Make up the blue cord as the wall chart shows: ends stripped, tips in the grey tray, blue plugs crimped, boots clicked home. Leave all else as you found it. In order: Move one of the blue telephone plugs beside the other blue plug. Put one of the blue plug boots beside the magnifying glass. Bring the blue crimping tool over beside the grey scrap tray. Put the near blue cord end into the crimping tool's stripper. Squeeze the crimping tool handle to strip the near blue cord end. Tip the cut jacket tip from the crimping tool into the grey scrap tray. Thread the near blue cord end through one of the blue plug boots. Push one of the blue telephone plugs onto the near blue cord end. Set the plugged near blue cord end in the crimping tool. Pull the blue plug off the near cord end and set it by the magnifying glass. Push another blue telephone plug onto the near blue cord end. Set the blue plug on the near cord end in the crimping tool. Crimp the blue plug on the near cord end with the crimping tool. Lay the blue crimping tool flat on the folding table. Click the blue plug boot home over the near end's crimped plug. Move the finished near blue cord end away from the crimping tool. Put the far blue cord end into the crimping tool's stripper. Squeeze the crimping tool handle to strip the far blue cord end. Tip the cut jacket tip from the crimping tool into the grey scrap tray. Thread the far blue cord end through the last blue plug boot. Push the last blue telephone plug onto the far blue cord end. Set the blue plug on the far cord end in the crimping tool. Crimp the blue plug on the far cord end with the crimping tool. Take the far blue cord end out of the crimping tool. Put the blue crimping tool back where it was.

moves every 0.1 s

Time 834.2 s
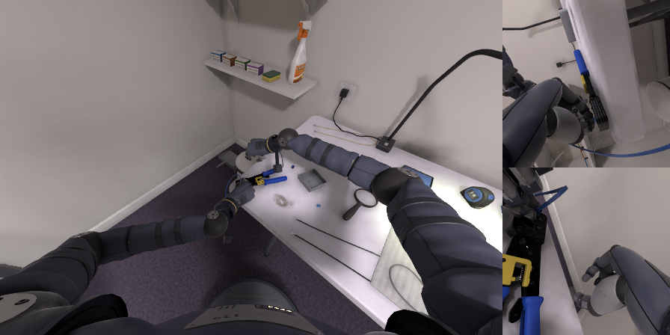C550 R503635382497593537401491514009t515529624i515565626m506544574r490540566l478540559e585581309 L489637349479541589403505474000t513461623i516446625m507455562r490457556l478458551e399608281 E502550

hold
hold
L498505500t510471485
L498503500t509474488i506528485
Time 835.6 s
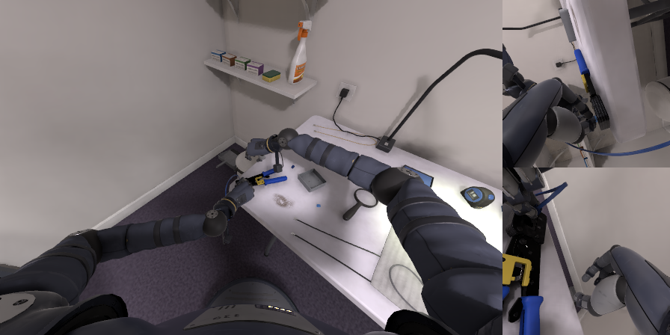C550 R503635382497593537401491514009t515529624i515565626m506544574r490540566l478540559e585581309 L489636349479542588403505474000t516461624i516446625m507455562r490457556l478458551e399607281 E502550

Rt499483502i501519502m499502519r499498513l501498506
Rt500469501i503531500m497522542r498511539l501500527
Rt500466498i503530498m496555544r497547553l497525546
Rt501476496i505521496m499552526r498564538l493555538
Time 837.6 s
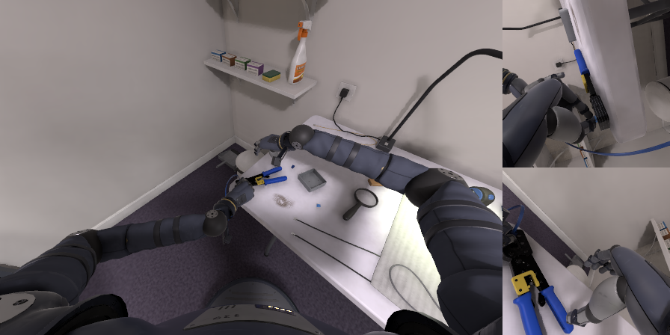C550 R517624373503598517424491564082t515500625i521595626m504598626r488598622l472597605e599575303 L489636349479542588403505474000t516461624i516446625m507455562r490457556l478458551e399607281 E502550

R518503488494516503500m500499500
R518506489494516503500m500499500
R517509490494516502500l500501500
R514514491494515502500
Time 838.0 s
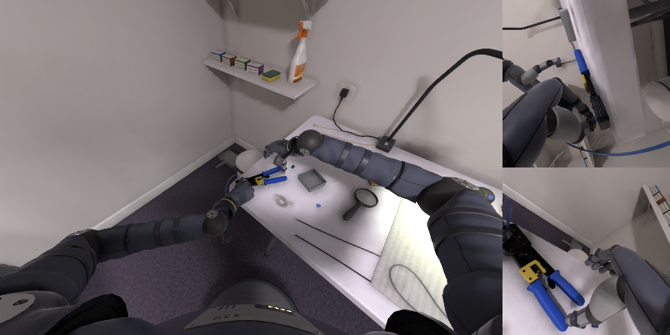C550 R525626367502600508442495581085t515497624i521597625m504597625r488598622l472597606e604578299 L489636349479542588403505474000t516461624i516446625m507455562r490457556l478458551e398607281 E502550

R510518494494515502500
R506520497494514502500
R502518499
R500515500499502500500
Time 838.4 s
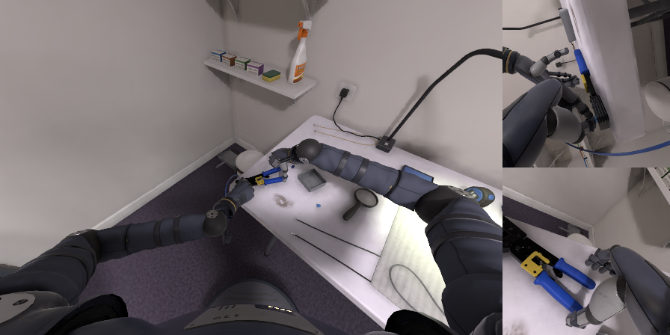C550 R528634365500600500458500591085t515497624i521597625m504597625r488598622l472597606e604582297 L489636349479542588403505474000t516461624i516446625m507455562r490457556l478458551e399607281 E502550

R500513500e499502500
R500510500
R500506501
R500504500
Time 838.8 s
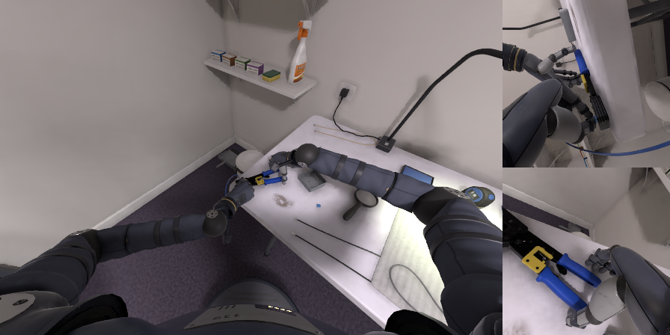C550 R528638365500600500458500591085t515497624i521597625m504597625r488598622l472597606e604583297 L489636349479542588403505474000t516461624i516446625m507455562r490457556l478458551e399607281 E502550

R500502500
hold
hold
Rt500505500i500494500m500495500r500495500l500495502
hold
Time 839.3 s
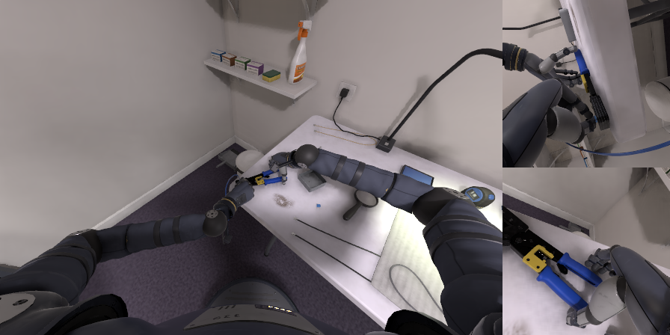C550 R528639365500600500458500591079t515500624i521593625m504595625r488595622l472593608e604583296 L489636349479542588403505474000t516461624i516446625m507455562r490457556l478458551e399607281 E502550

Rt500505500i500494500m500495500r500495500
Rt500502500i500499500m500499500r500495500 Lt503483494
Rt500505501i500496501m500498500l500501500
Rt499500500i500498500m500499500
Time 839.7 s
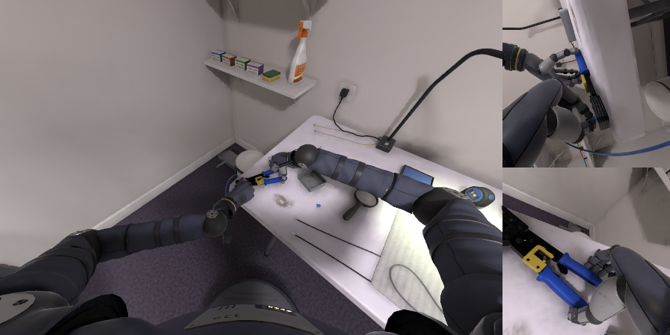C550 R528639365500600500458500591070t515505625i521589626m504591625r488590622l473591609e604583296 L489636349479542588403505474000t515461624i516446625m507455562r490457556l478458551e399607281 E502550

Rt500506500i500495500m500498500
Rt500512500i500493500m500497500
Rt501516499i500492500m500496499r500496500l500496501
Rt500496500i500503500m500499500r499500500l500501500
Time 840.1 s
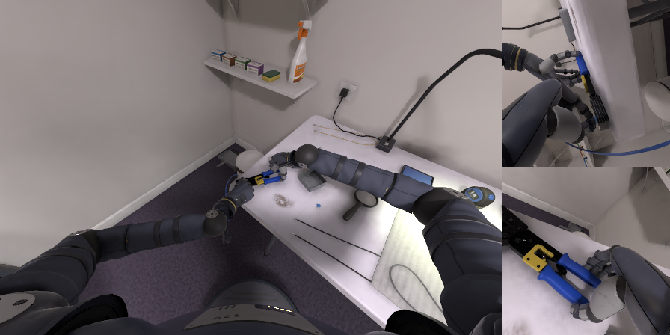C550 R528639365500600500458500591058t515513625i521585625m504588625r488587622l473589609e604583296 L489636349479542588403505474000t515462624i516446625m507455562r490457556l478458551e399607281 E502550

Rt500491499i500505500r500501500l500501500
Rt500490499
Rt500496499
Rt500501500i500499500
Rl500501500
hold
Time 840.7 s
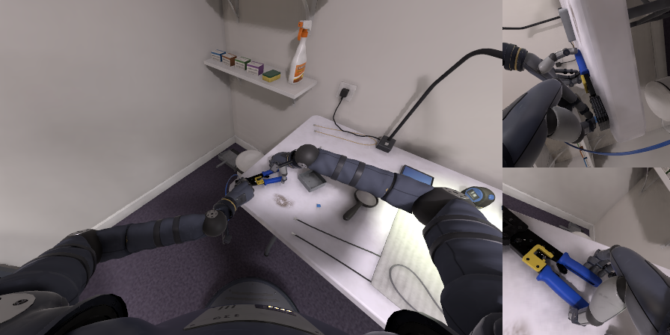C550 R528639365500600500458500591069t515505624i521589625m504589625r488589622l472591609e604583296 L489636349478542588403505474000t515462624i516446625m507455562r490457556l478458551e399607281 E502550

hold
R499500501t500505500i500495500m500495500r500496500l500496501
R499500502t500511500m500497500
R499500502t501525498i500489500m500494499r500496500l500496500
Rt502531496i500486500m500494499
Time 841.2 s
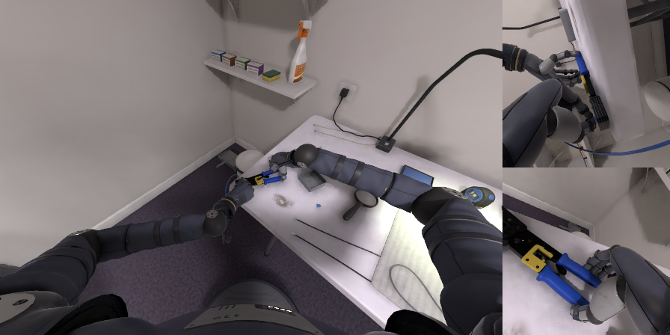C550 R528639366500600500458500591056t514513624i521585626m504585625r488585622l473586610e603583297 L489636349478542588404505474000t515462624i516446625m507455562r490457556l478458551e399607281 E502550

Rt502518498i499491500
Rt502510498i499488498m500492499r500492500l500493500
Rt502505499i499490499m500493500r500491500l500491500
Rt502503499i500493499m500495500
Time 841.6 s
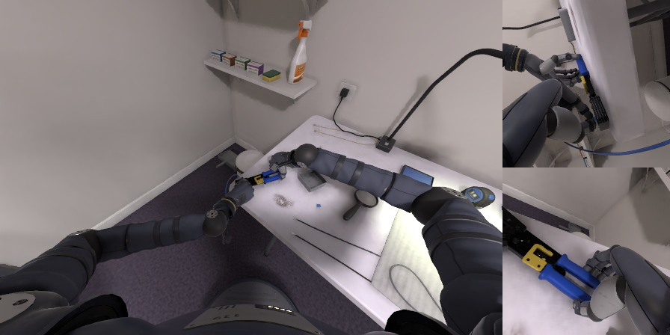C550 R528639366500600500458500591047t514518624i521581625m504581625r488579622l472579609e603583297 L489636349478542588404505474000t515462624i516446625m507455562r490457556l478458551e399607281 E502550

Rt501504500i500498500m500499500r500499500l500501500
R499500501t499503500i500502500m500503500r500504500l500505500
Rt499502500i500504500m500504500r500505500l500507500
Rt499502500i500503500m500504500r500505500l500505500
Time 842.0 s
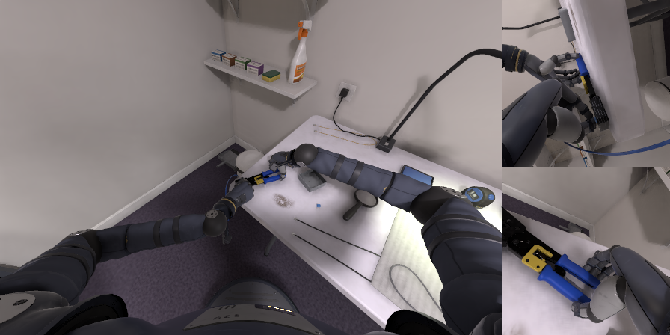C550 R527639366500600500458500591053t514515624i521584625m504584625r488583622l472583609e603583297 L489636349478542588404505474000t515462624i516446625m507455562r490457556l478458551e399607281 E502550

Rt500502500
hold
Rt500504499
Rt501501500i500499500l500499500 Lt503481493i504518492
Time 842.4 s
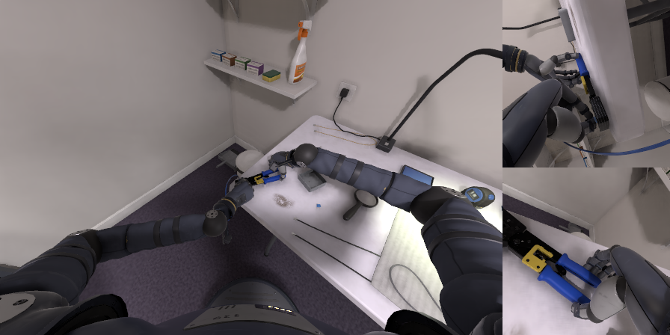C550 R527639366500600500458500591056t514514624i521586625m504586625r488585622l472585609e603583297 L489636349478542588404505474000t515462624i516446625m507455562r490457556l478458551e399607281 E502550

R500501501t501512499i500494500m500497500r500495500l500497500
R499500502t502523496i500488499m500494499
Rt503535491i499482498m500490499
Rt503525494i499485499r500495499
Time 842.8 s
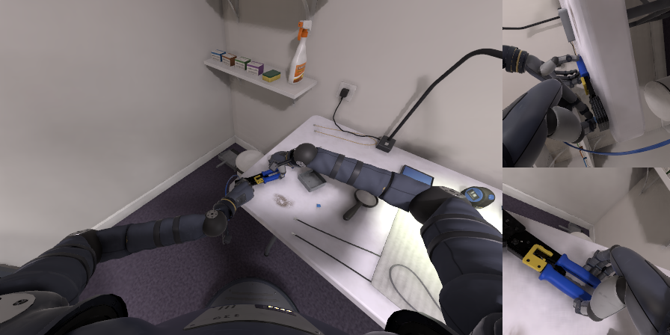C550 R527639367500600500458500591046t514521624i521582625m504583625r488582622l472582609e603583297 L489636349478542588404505474000t515462624i516446625m507455562r490457556l478458551e399607281 E502550

Rt503518496i500488499r500497499l500497500
R500500500t503512498i500491500m500495500r500498500
Rt502507499i500494500m500497500
Rt502505500i500496500m500498500
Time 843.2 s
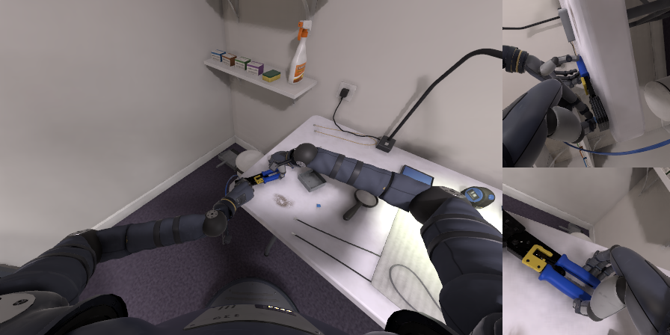C550 R527639367500600500458500591047t514520624i521582626m504583625r487582622l472579609e603583297 L489636349478542588404505474000t515462624i516446625m507455562r490457556l478458551e399607281 E502550

Rt501503500i500498500m500499500r500499500
R500500501t500501500i500500499m500500499r500500499l500501500
Ri500500499m500500499r500501500
R499501501i500499500m500499500
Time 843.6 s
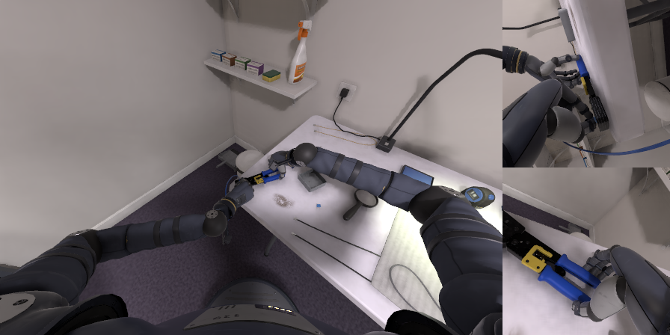C550 R527639367500600500458500591052t514516625i521584625m504584625r487583621l472580609e603583297 L489636349478542588404505474000t515462624i516446625m507455562r490457556l478458551e399607281 E502550

Rt501503499m500499500
Rt502511498i500494500m500497500r500499500
Rt502521496i499490499m500495499r500498500
Rt503532491i499483498m500491498r500496500
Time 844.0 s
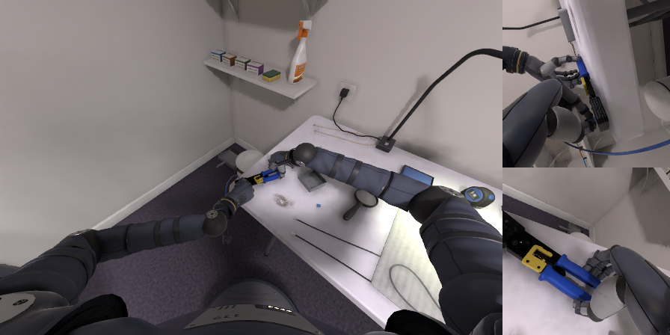C550 R527639367500600500458500591046t514521624i521582625m504583625r487582622l472580609e602583297 L489636349478542588404505474000t515462624i516446625m507455562r490457556l478458551e399607281 E502550

R500500501t504536488i499479497m500489498r500494499
R500500502t504531490i500481497m500490498
Rt504528492i500482498m500490499l500498500
Rt503523494i500486498m500492499
Rt502518496i499490499m500495499r500498500
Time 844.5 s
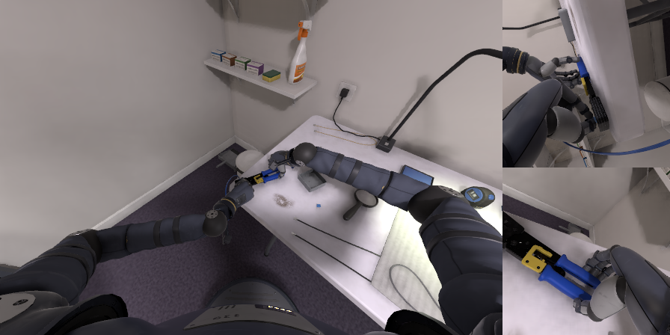C550 R527639367500600500458500591046t514520624i521581625m504582625r487580621l472578609e602583298 L489636349478542588404505474000t515462624i516446625m507455562r490457556l478458551e399607281 E502550

Rt502512498i499493500m500497500
Rt502517496i499490499m500495499r500497500
R499500501t503520495i500488499m500494499
Rt503526493i500485498m500492499r501496500
Rt503530492i499483498m500491499
R500500501t504530491
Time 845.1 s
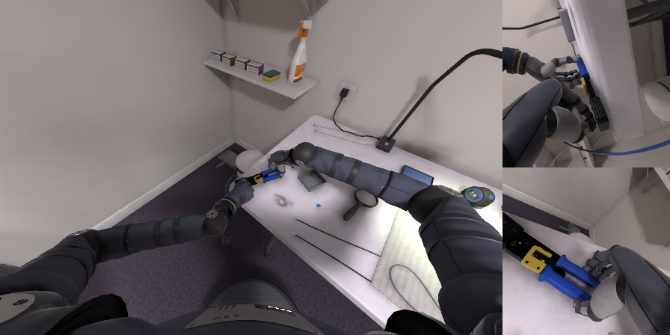C550 R527639368500600500458500591045t514520624i521580625m504581625r488580621l472578609e602583298 L489636349478542588404505474000t515462624i516446625m507455562r490457556l478458551e399607281 E502550

Rr500496500
Rt503526493i500486498m500493499
Rt504536487i499480496m500490497r500495500
R500501500t505538486i499479496m501489497r500494499
R500501499t505540485i499477495m501487497l500498500
Rt505540485
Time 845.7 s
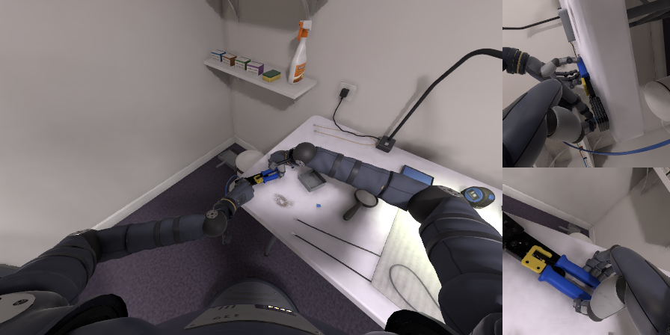C550 R527639368500600500458500591044t514521624i521580625m504581625r487579621l472577609e602583298 L489636349478542588404505474000t515462624i516446625m507455562r490457556l478458551e399607281 E502550

Lt502481492
hold
hold
hold
